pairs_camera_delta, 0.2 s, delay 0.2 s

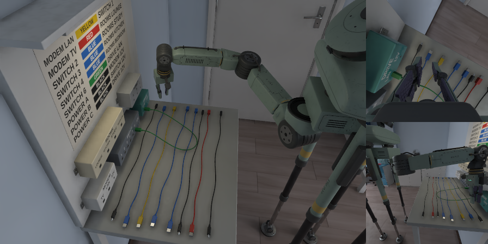R -99 -148 1321, -8 56 83, 95 -20 23, 24. Base. Camera 894, 0 -75 -67

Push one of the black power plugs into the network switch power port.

position x=-7 y=-8 z=+25 rotation rx=+0.0 ry=+13.1 rz=+11.6 | base forward=+0 left=+0 turn_left=+0.0
